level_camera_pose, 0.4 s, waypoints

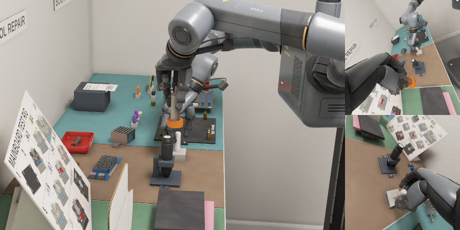R 37 625 1559, 1 100 1, -77 1 -64, 36, tips 16 20 123, 26 73 124, 6 72 124, -13 40 67. L 21 415 1240, 0 100 0, 34 0 -94, 12, tips 17 -32 123, 25 -61 125, 6 -60 124, -14 -43 56. Base. Camera 696, 1 34 94, 100 -3 0
R509656640501600501423501436036t500500500i500500500m500500500r500500500 L505604560500600500534500406012t500500500i500500500m500500500r500500500 B500500500

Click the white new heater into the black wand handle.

R509656640501600501423501436024t500506500i500494500m500492500 L505604560500600500534500406001t503476491i499515494m500513494
